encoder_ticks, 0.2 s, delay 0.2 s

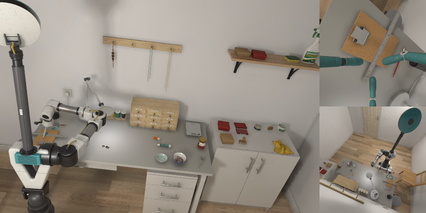R joints 100 21 -85 106 -108 80 -92, 548 114 120, 35 23 -91, 93 -8 35, 45, tips 0 -29 168, 25 14 168, -25 14 168. Torso joints 221. Base. Camera -998 -630 1503, 83 -6 -56, 0 -99 10
3190,2284,1085,3253,819,2957,1002,45,0,-29,168,25,14,168,-25,14,168,221,0,0,2048

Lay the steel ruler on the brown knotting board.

done
